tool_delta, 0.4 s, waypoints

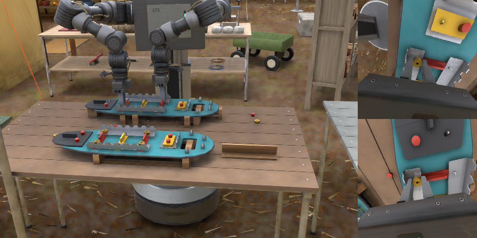R -275 658 1656, 0 100 0, 13 0 99, 21. L -93 658 1722, 0 100 0, -13 0 -99, 21. Base. Camera 734, -1 41 91, 100 3 0

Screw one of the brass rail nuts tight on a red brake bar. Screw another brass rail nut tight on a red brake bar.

R500500502500500617479 L500500502500500616479 B500500500
